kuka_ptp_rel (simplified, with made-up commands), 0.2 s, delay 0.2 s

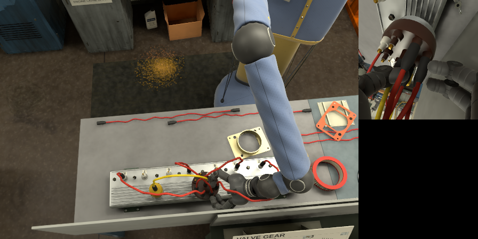R joints 107 -11 -143 59 -82 17 114, 968 -76 200, 14 -63 -77, 82 51 -26, 26, tips 0 -25 159, 15 23 160, -15 24 160. Torso joints 762. Base. Camera 1197 -92 1350, -38 -17 -91, -34 94 -3

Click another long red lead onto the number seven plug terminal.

PTP_REL {A1 1.79, A2 0.28, A3 -0.03, A4 4.52, A5 0.77, A6 -3.38, A7 4.07}
GRIP(26.7)
